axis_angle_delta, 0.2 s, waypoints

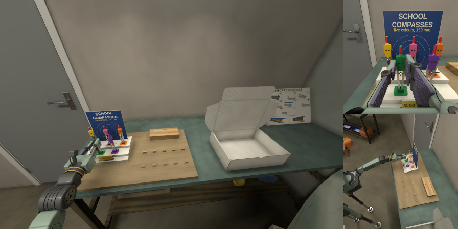R 805 66 141, 90 -43 -2, -43 -90 -1, 19. Base. Camera 233 -47 569, 74 -45 -51, -52 -85 0

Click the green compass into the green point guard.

position: 0.0 0.0 0.0; rotation: 0.58 0.81 0.02 0.1; gripper: 3.0
base: 0.0 0.0 0.0
